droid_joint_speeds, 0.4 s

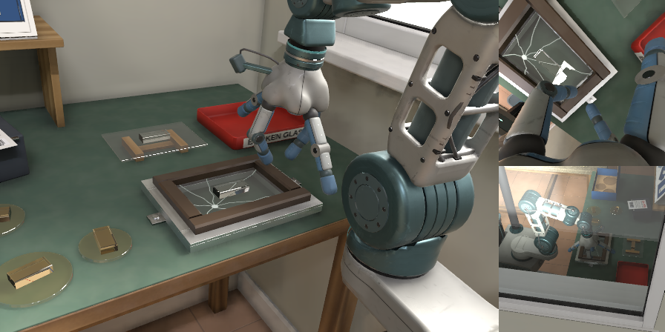R joints 1 1 -20 130 -7 63 89, 481 14 869, 11 5 -99, 11 -99 -4, 29, tips 0 -24 157, 124 0 138, 0 24 157, -124 0 138. Torso joints 424. Camera -89 386 1203, 77 -43 -47, -45 -89 8

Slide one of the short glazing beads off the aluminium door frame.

[-0.08, -0.05, 0.29, -0.02, 0.24, -0.05, -0.08, 0.82, 0.000, 0.000, 0.000, 0.000, 0.000, 0.000, 0.000, 0.000, 0.000, 0.000, 0.000, 0.000, 0.000]
